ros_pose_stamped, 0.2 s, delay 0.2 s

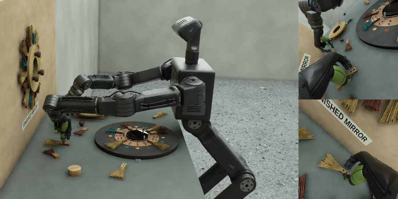R 644 -32 874, 0 0 -100, 100 8 0, 20, tips 15 29 124, 24 64 125, 6 64 125, -10 40 66, -21 39 60. L 597 190 875, -1 0 -100, 17 99 0, 20, tips 15 -30 124, 24 -65 125, 7 -65 125, -10 -40 66, -21 -39 60. Base. Camera 357 1741 1580, -8 -95 -31, -100 6 6
right_pose: {position: {x: 0.6444, y: -0.0322, z: 0.8745}, orientation: {x: -0.678, y: -0.735, z: 0.001, w: 0.001}}
right_gripper: {position: 0.0197}
right_thumb: {thumb_x: 0.0152, thumb_y: 0.0295, thumb_z: 0.1242}
right_index: {index_x: 0.0238, index_y: 0.0639, index_z: 0.1248}
right_middle: {middle_x: 0.0061, middle_y: 0.0645, middle_z: 0.1254}
right_ring: {ring_x: -0.0098, ring_y: 0.0404, ring_z: 0.0657}
right_little: {little_x: -0.0212, little_y: 0.0387, little_z: 0.0599}
left_pose: {position: {x: 0.5971, y: 0.1896, z: 0.8753}, orientation: {x: -0.084, y: -0.996, z: 0.002, w: 0.002}}
left_gripper: {position: 0.0200}
left_thumb: {thumb_x: 0.0147, thumb_y: -0.0295, thumb_z: 0.1243}
left_index: {index_x: 0.0241, index_y: -0.0646, index_z: 0.1253}
left_middle: {middle_x: 0.0067, middle_y: -0.0646, middle_z: 0.1254}
left_ring: {ring_x: -0.0099, ring_y: -0.0404, ring_z: 0.0658}
left_little: {little_x: -0.0211, little_y: -0.0388, little_z: 0.0598}
base: {forward: 0.0000, left: 0.0000, turn_left: 0.000}

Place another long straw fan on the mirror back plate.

right_pose: {position: {x: 0.6447, y: -0.0326, z: 0.8719}, orientation: {x: -0.678, y: -0.735, z: 0.001, w: 0.001}}
right_gripper: {position: 0.0198}
right_thumb: {thumb_x: 0.0146, thumb_y: 0.0301, thumb_z: 0.1242}
right_index: {index_x: 0.0239, index_y: 0.0632, index_z: 0.1247}
right_ring: {ring_x: -0.0098, ring_y: 0.0405, ring_z: 0.0650}
right_little: {little_x: -0.0209, little_y: 0.0387, little_z: 0.0599}
left_pose: {position: {x: 0.5967, y: 0.1885, z: 0.8718}, orientation: {x: -0.084, y: -0.996, z: 0.002, w: 0.002}}
left_thumb: {thumb_x: 0.0147, thumb_y: -0.0293, thumb_z: 0.1243}
left_little: {little_x: -0.0208, little_y: -0.0387, little_z: 0.0598}
base: {forward: 0.0000, left: 0.0001, turn_left: 0.000}
